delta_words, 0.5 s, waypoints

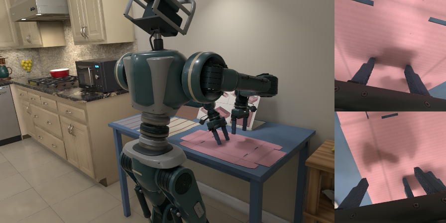R 359 511 1322, -8 99 -9, -71 -12 -69, 100. L 269 557 1305, 30 90 -32, 73 0 69, 65. Base. Camera 1374, -2 28 96, 100 7 0

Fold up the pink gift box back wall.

R left 11 down 2 near 14 tipaway 1 tipright 1 L down 8 away 1 tipleft 1 open 1 B500500500
